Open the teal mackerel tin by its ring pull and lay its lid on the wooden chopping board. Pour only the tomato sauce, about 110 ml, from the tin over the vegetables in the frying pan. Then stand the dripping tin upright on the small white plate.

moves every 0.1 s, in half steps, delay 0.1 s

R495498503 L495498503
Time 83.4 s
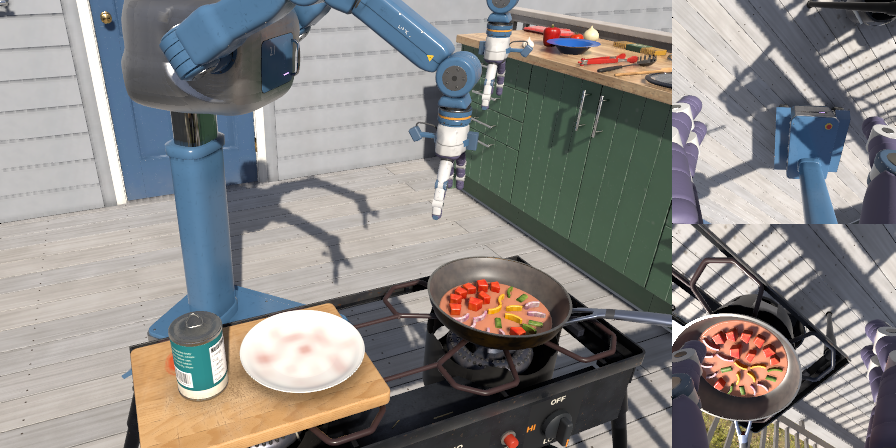C527 R551616495500600500539500592126t500425646i512574647m488574647e481518525 L595595599500600500461500408126t500575645i512426647m488426647e519509631

R498496501
hold
hold
hold
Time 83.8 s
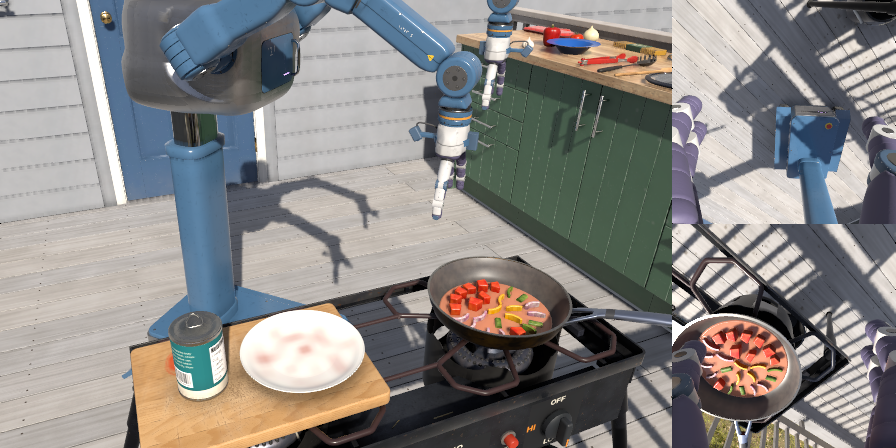C527 R551616495500600500539500592126t500425646i512574647m488574647e481518525 L595594599500600500461500408126t500575645i512426647m488426647e520509631

hold
hold
L494498501
hold
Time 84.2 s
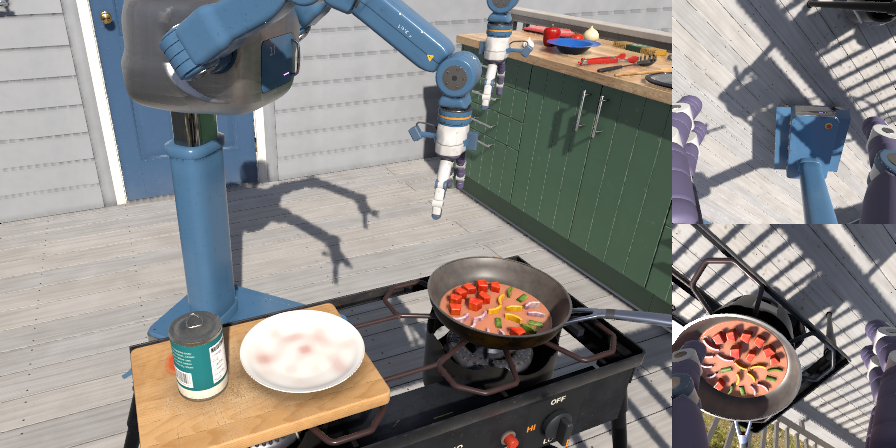C527 R551616495500600500539500592126t500425646i512574647m488574647e481518525 L595594599500600500461500408126t500575645i512426647m488426647e520509631

hold
hold
hold
hold
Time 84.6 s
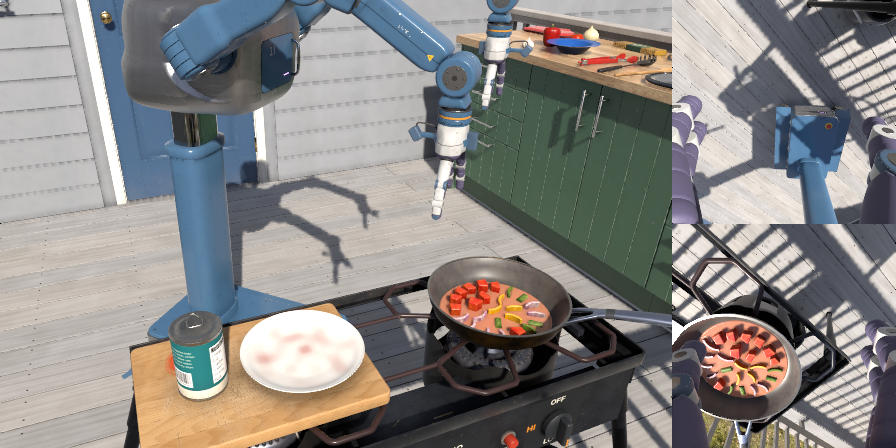C527 R551616495500600500539500592126t500425646i512574647m488574647e481518525 L595594599500600500461500408126t500575645i512426647m488426647e519509631

hold
hold
hold
hold
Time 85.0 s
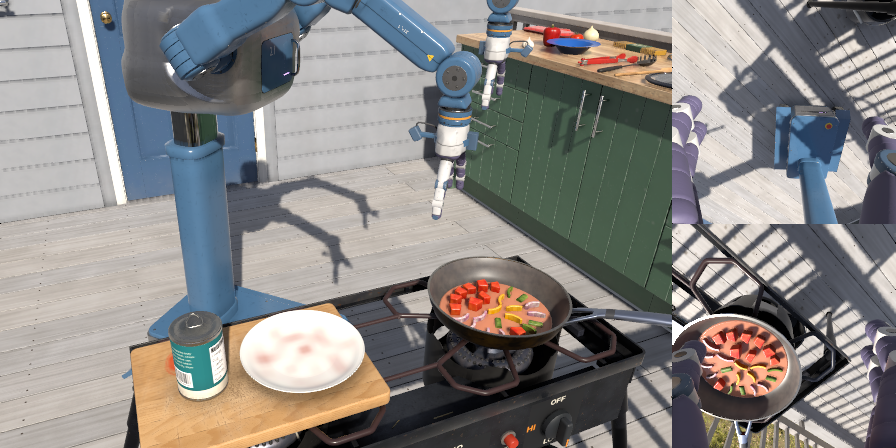C527 R551616495500600500539500592126t500425646i512574647m488574647e481518525 L595594599500600500461500408126t500575645i512426647m488426647e519509631

hold
hold
hold
hold
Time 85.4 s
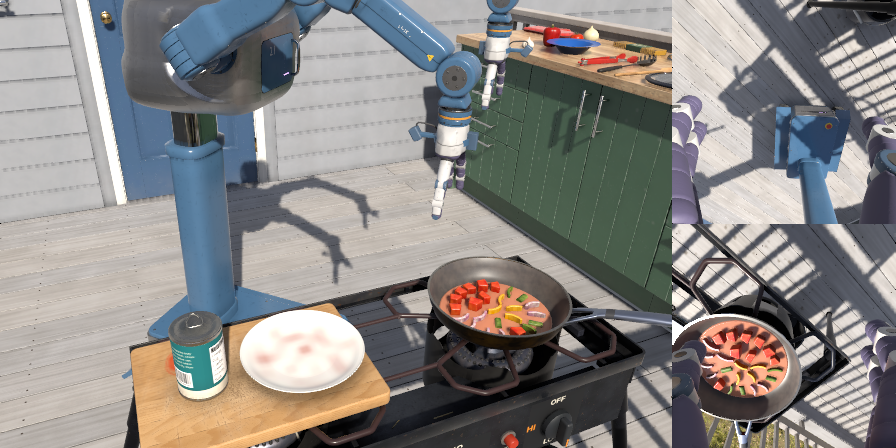C527 R551616495500600500539500592126t500425646i512574647m488574647e481518525 L595594599500600500461500408126t500575645i512426647m488426647e519509631

hold
hold
hold
hold
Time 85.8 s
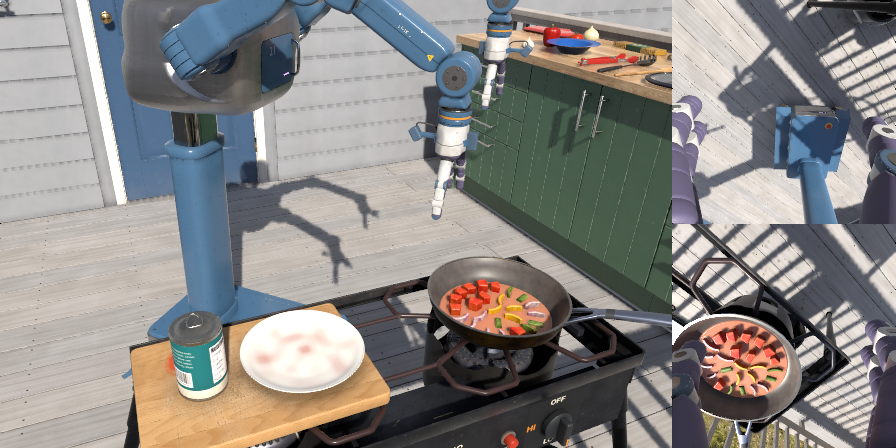C527 R551616495500600500539500592126t500425646i512574647m488574647e481518525 L595594599500600500461500408126t500575645i512426647m488426647e519509631

hold
hold
hold
hold
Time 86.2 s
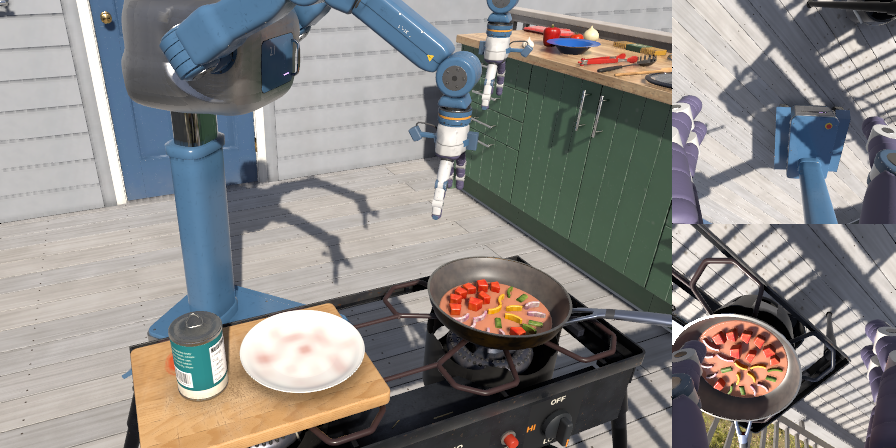C527 R551616495500600500539500592126t500425646i512574647m488574647e481518525 L595594599500600500461500408126t500575645i512426647m488426647e519509631

hold
hold
hold
hold
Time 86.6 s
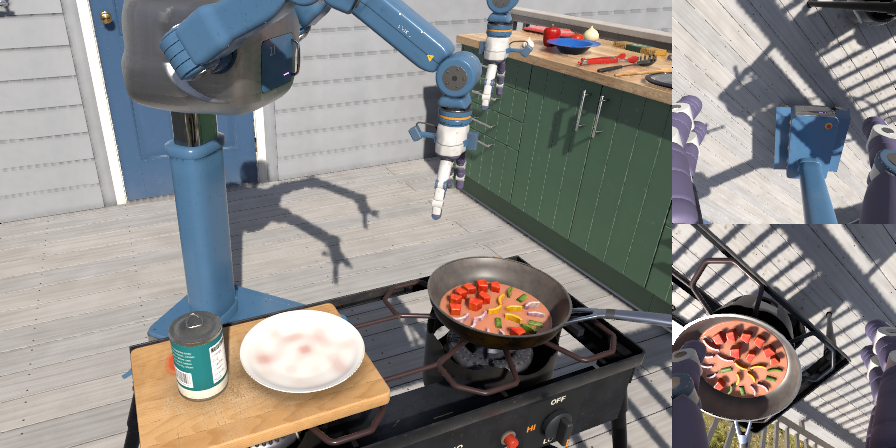C527 R551616495500600500539500592126t500425646i512574647m488574647e481518525 L595594599500600500461500408126t500575645i512426647m488426647e519509631

hold
hold
hold
hold
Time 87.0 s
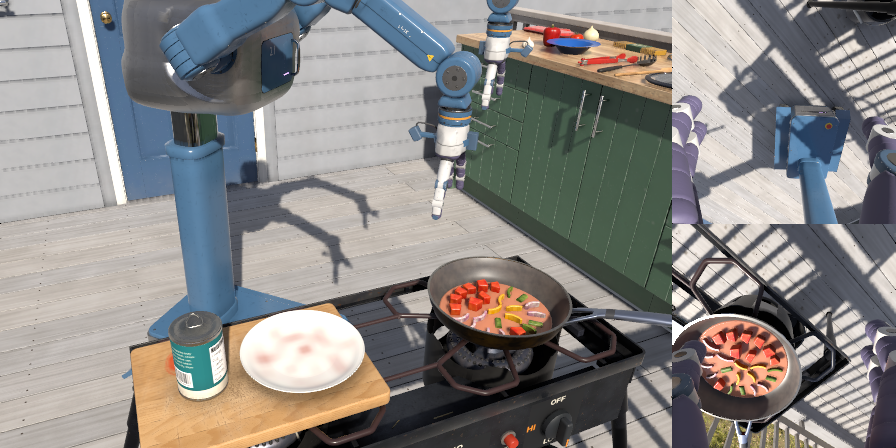C527 R551616495500600500539500592126t500425646i512574647m488574647e481518525 L595594599500600500461500408126t500575645i512426647m488426647e519509631

hold
hold
hold
hold
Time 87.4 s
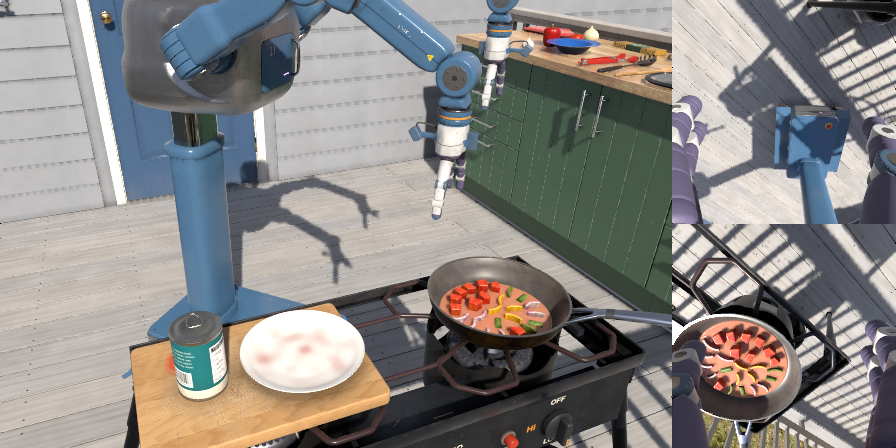C527 R551616495500600500539500592126t500425646i512574647m488574647e481518525 L595594599500600500461500408126t500575645i512426647m488426647e519509631

hold
hold
hold
hold
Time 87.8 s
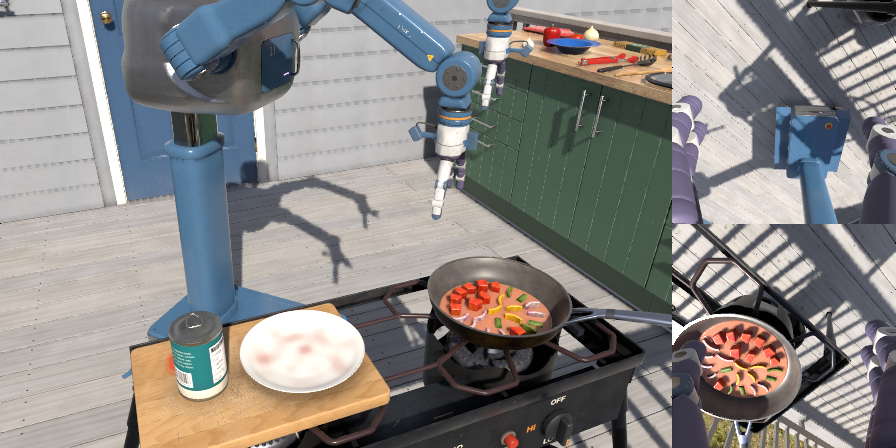C527 R551616495500600500539500592126t500425646i512574647m488574647e481518525 L595594599500600500461500408126t500575645i512426647m488426647e519509631

hold
hold
hold
hold
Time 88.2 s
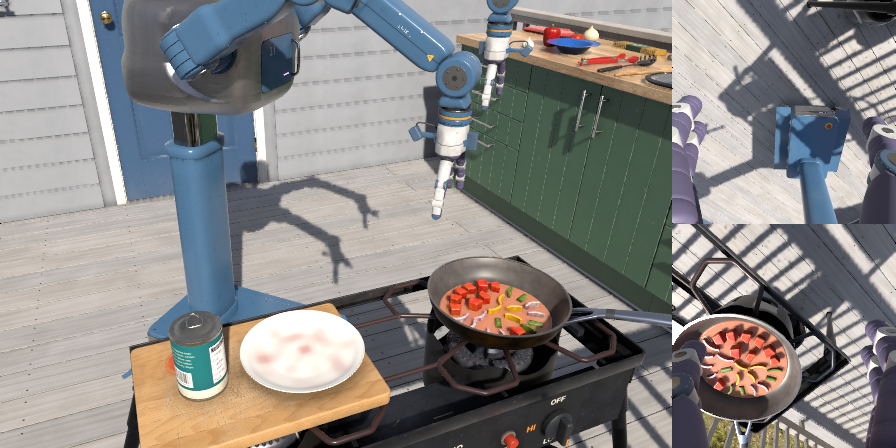C527 R551616495500600500539500592126t500425646i512574647m488574647e481518525 L595594599500600500461500408126t500575645i512426647m488426647e519509631

hold
hold
hold
hold
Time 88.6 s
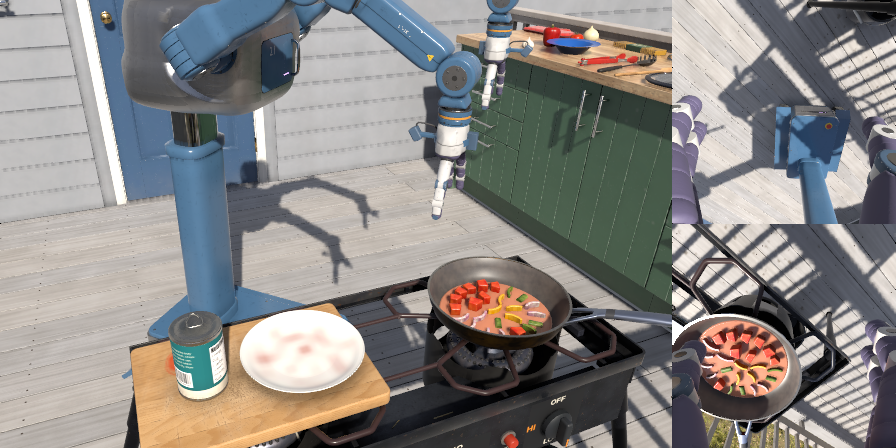C527 R551616495500600500539500592126t500425646i512574647m488574647e481518525 L595594599500600500461500408126t500575645i512426647m488426647e519509631

hold
hold
hold
hold
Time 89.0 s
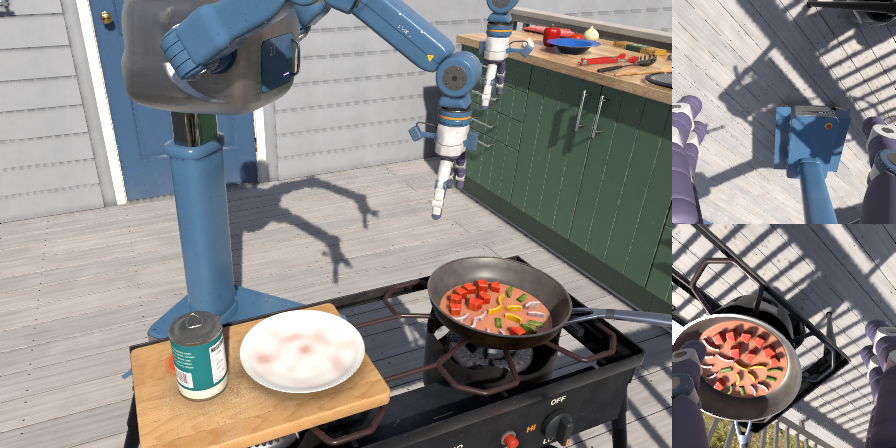C527 R551616495500600500539500592126t500425646i512574647m488574647e481518525 L595594599500600500461500408126t500575645i512426647m488426647e519509631

hold
hold
hold
hold
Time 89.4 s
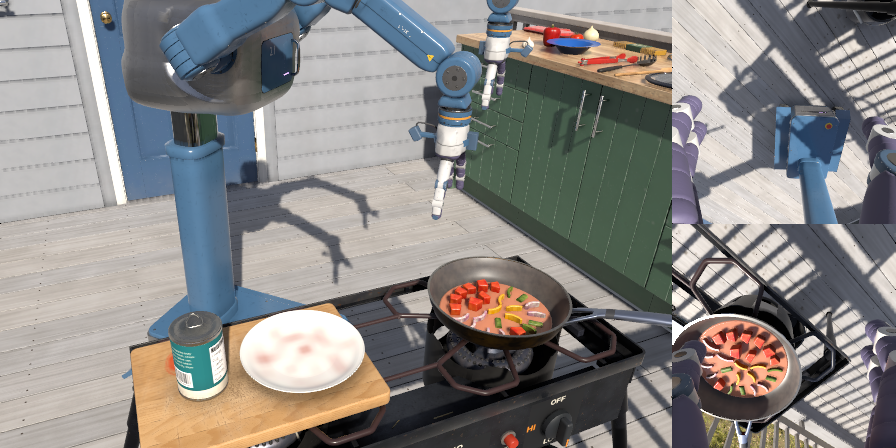C527 R551616495500600500539500592126t500425646i512574647m488574647e481518525 L595594599500600500461500408126t500575645i512426647m488426647e519509631

hold
hold
hold
hold
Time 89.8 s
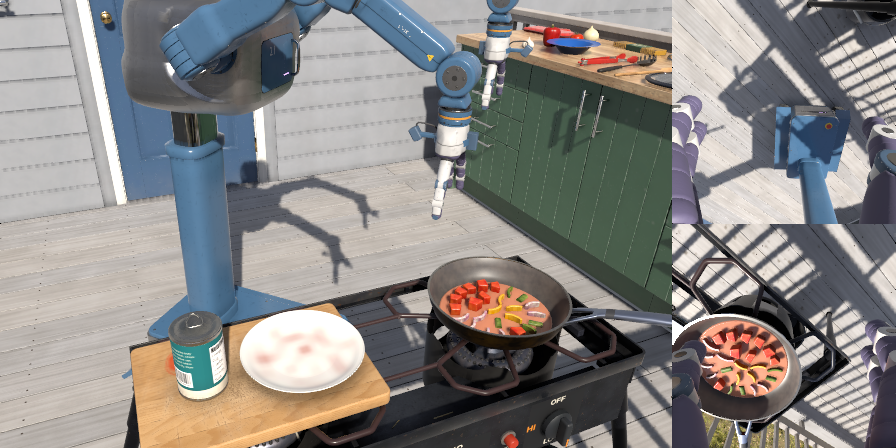C527 R551616495500600500539500592126t500425646i512574647m488574647e481518525 L595594599500600500461500408126t500575645i512426647m488426647e519509631

hold
hold
hold
hold
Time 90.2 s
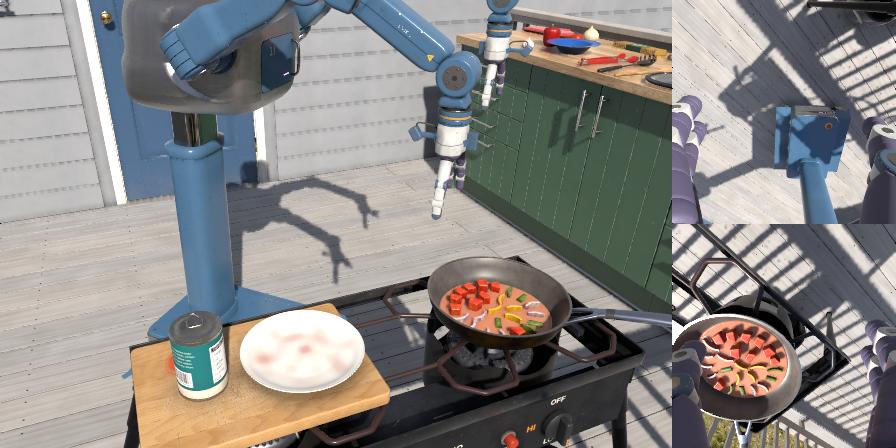C527 R551616495500600500539500592126t500425646i512574647m488574647e481518525 L595594599500600500461500408126t500575645i512426647m488426647e519509631

hold
R483498491500506500500t500502500i500498500m500498500
R469498479499514498500t500505500i500495500m500495500
R449498463499522498500
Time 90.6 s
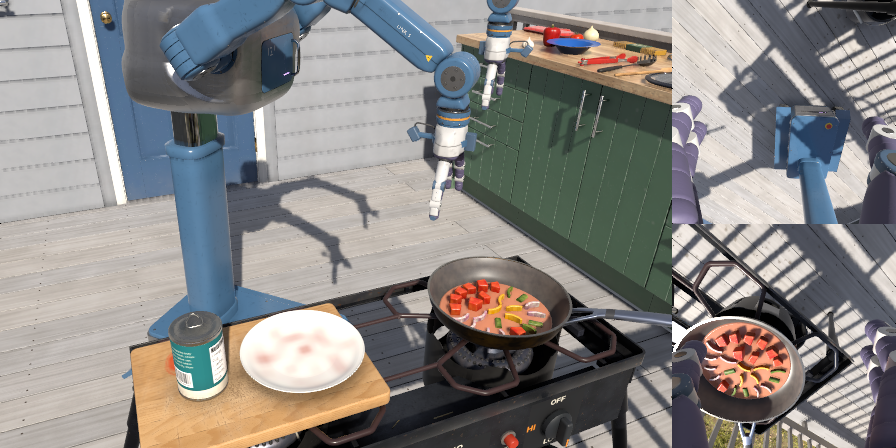C527 R549616494499600500542500591126t500426646i512573647m488573647e480518525 L595594599500600500461500408126t500575645i512426647m488426647e519509631

R432496450500530500500t500504500i500496500m500496500
R425498442500534500500t500504500i500496500m500496500
R422498440500536500500i500496500m500496500
R422498440498538501500t500503500
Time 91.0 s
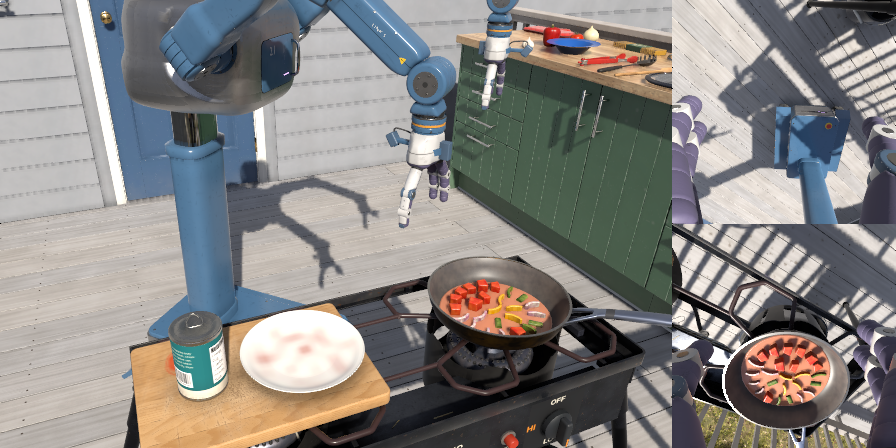C527 R536616483501600501561499579117t500432646i512566647m488566647e472512516 L595594599500600500461500408126t500575645i512426647m488426647e520509631

R422498440498538501500
R422498440498536501500t500511503i500492502m500492502
R419498439499536503500t500502501i500498501m500498501
R419496439499538503500t500510502i500491502m500491502
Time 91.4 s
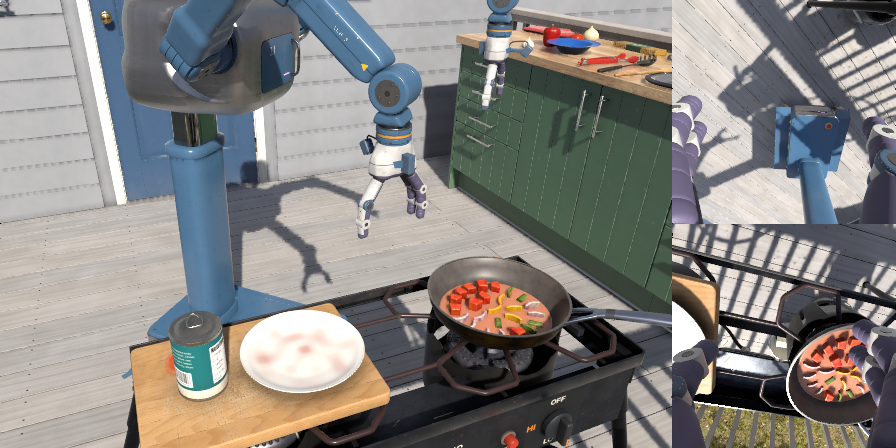C527 R520616470501600501580499559106t500438647i512562648m488562648e458509504 L595594599500600500461500408126t500575645i512426647m488426647e520509631

R418496437497538502500t500498499i500501499m500501499
R416496439498536504500t500506500i500495500m500495500
R414496440499536503500t500493498i500506498m500506498
R415496441499538503500
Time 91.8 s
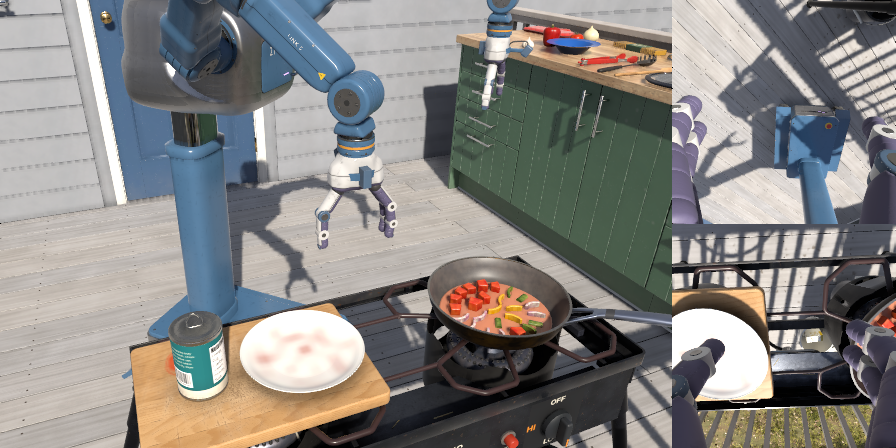C527 R504616457501600501594499535099t500442647i512558648m488558648e441511492 L595594599500600500461500408126t500575645i512426647m488426647e520509631

R413496441499538503500
R413496441498538504500t500497499
R413494441498538504500
R411494442499538503500
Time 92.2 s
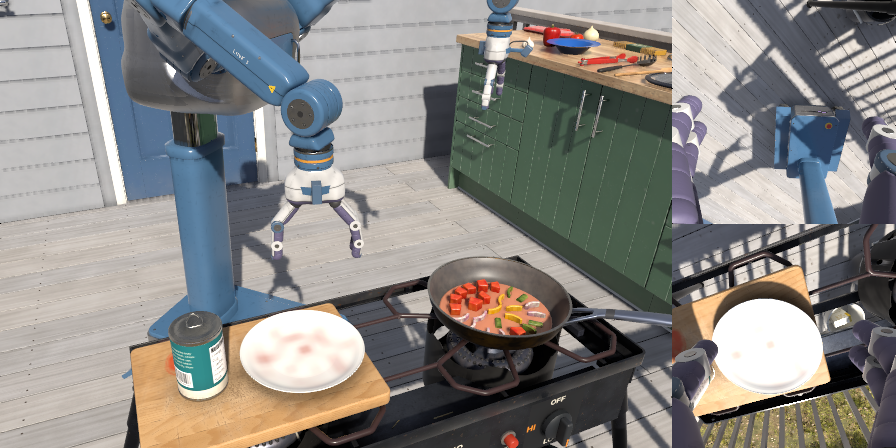C527 R487617444501600501600499508111t500435646i512564647m488564647e422519482 L595594599500600500461500408126t500575645i512426647m488426647e520509631

R410494444500536504500
R410492444500536504500
R408492444499538503500
R407492446499538503500
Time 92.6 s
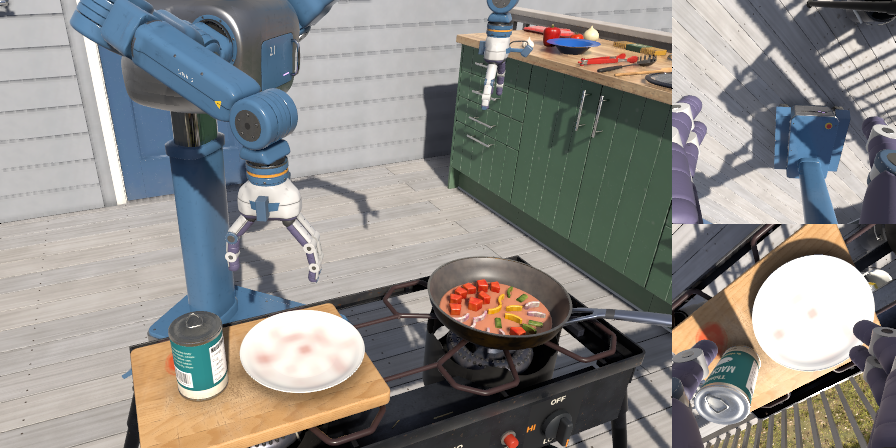C527 R473617433501600501599500484111t500435646i512564647m488564647e406530477 L595594599500600500461500408126t500575645i512426647m488426647e520509631

R405492447500536504500
R410490452499534503500
R416490457499532503500
R426490470499528503500
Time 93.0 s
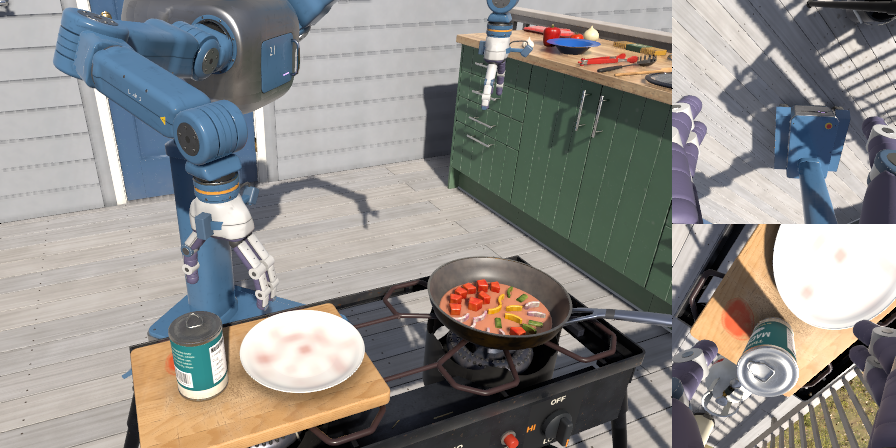C527 R456617418500600502590500455111t500435646i512564647m488564647e397541476 L595594599500600500461500408126t500575645i512426647m488426647e520509631

R443488483499518503500
R461490498498508501500
R477492509498502501500
R482492516
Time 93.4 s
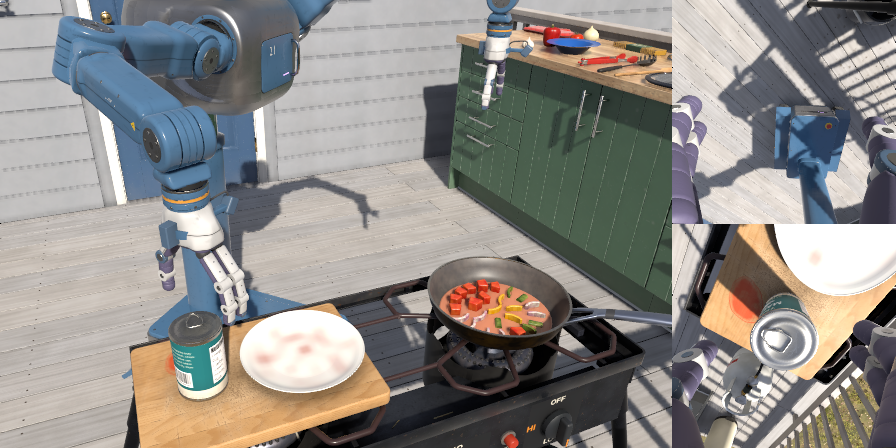C527 R449617413500600502584501446111t500435646i512564647m488564647e395544476 L595594599500600500461500408126t500575645i512426647m488426647e520509631

R482492516
hold
hold
hold
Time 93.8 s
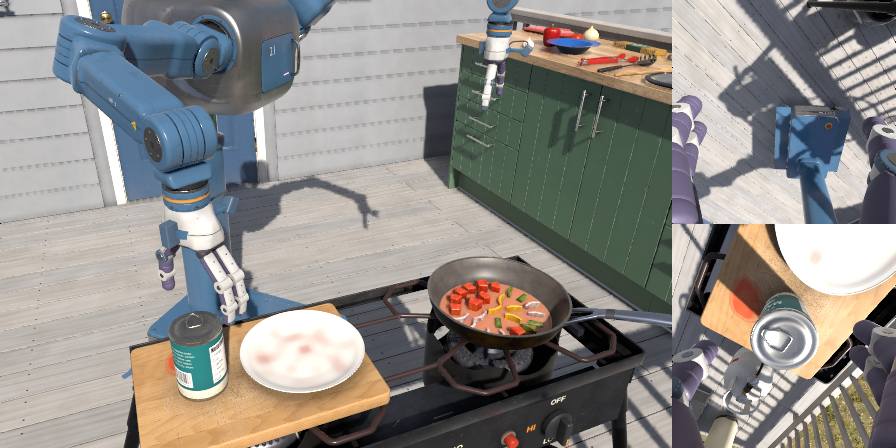C527 R449617413499600501584501446111t500435646i512564647m488564647e395544476 L595594599500600500461500408126t500575645i512426647m488426647e520509631

R480492517
R478492518
R478492518
hold
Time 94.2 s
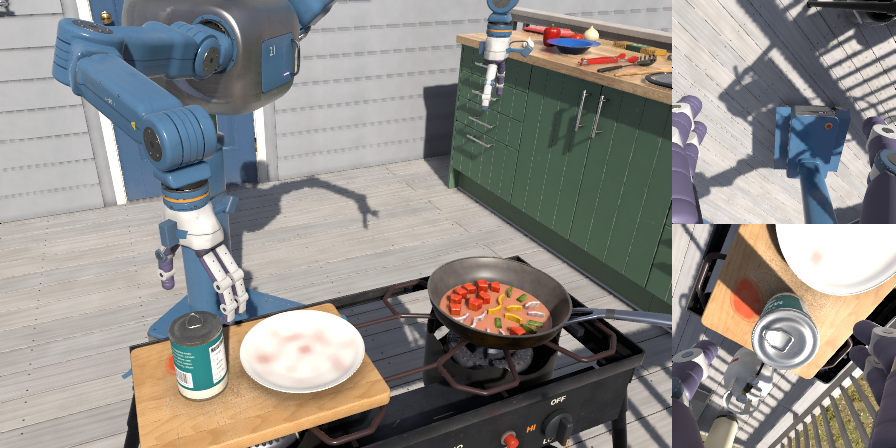C527 R449617413499600501584501446111t500435646i512564647m488564647e395545476 L595594599500600500461500408126t500575645i512426647m488426647e520509631

hold
hold
hold
hold
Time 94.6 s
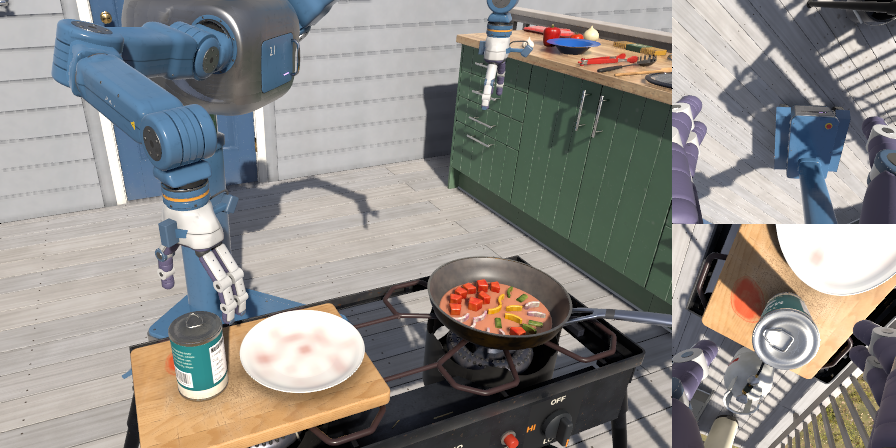C527 R449616413499600501584502446111t500435646i512564647m488564647e394545476 L595594599500600500461500408126t500575645i512426647m488426647e520509631

hold
hold
hold
hold
